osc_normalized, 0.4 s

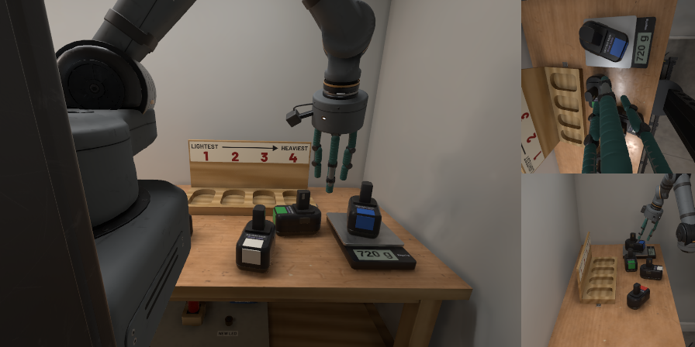R 400 -354 189, 32 -11 -94, -70 -69 -16, 54. Base. Camera -136 -176 363, 95 -2 -30, -2 -100 2

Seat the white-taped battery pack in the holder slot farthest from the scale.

[-0.185, 0.514, -0.063, 0.002, -0.007, 0.083, 0.16, 0.000, 0.000, 0.000]
